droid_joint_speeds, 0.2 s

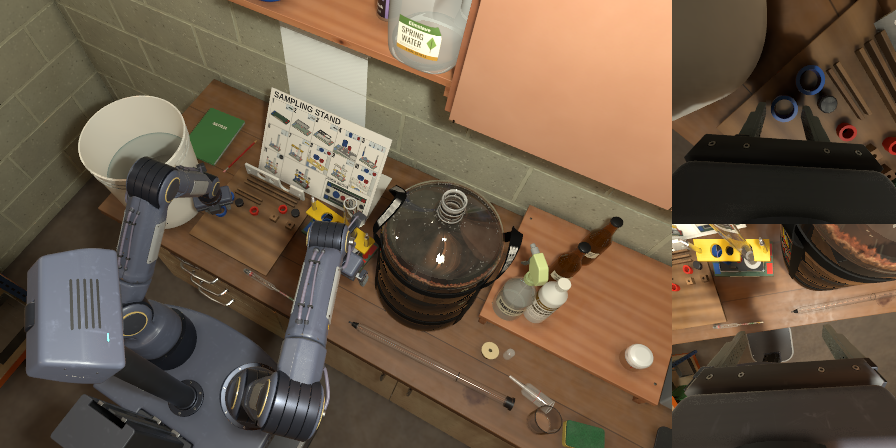R joints -21 0 -4 102 -24 76 24, 392 -214 362, 18 -1 -98, -5 -100 0, 109. L joints -18 48 -39 105 2 20 36, 487 305 45, 15 16 -98, 72 -70 0, 51. Torso joints 580. Base. Camera 8 -456 1448, 39 25 -89, 51 -86 -2

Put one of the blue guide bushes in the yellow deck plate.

[0.00, 0.00, 0.00, 0.00, 0.00, 0.00, 0.00, 0.01, 0.10, 0.11, 0.06, -0.06, 0.02, -0.06, -0.02, 0.90, 0.000, 0.000, 0.000, 0.00]
